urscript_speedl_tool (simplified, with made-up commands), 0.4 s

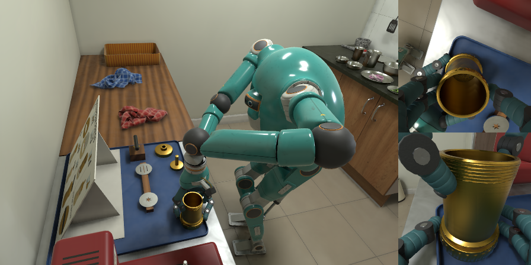R 29 710 514, -2 29 -96, -99 -11 -2, 71, tips 0 -38 145, 12 53 147, -12 48 146. L 22 638 508, 0 100 0, -82 0 -57, 55, tips 0 36 145, 12 -36 146, -12 -37 146. Camera 737, 4 59 80, 100 -7 0

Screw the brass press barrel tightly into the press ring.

right: speedl(in_tool([0.000, 0.000, 0.000, 0.00, 0.00, 0.00]), a=5)
right: rq_move(140)
right: set_thumb([0.000, 0.000, 0.000])
right: set_index([0.000, 0.000, 0.000])
right: set_middle([0.000, 0.000, 0.000])
left: speedl(in_tool([-0.004, -0.001, 0.000, 0.00, -0.01, 2.06]), a=5)
left: rq_move(173)
left: set_thumb([0.000, 0.000, 0.000])
left: set_index([0.000, 0.000, 0.000])
left: set_middle([0.000, 0.000, 0.000])
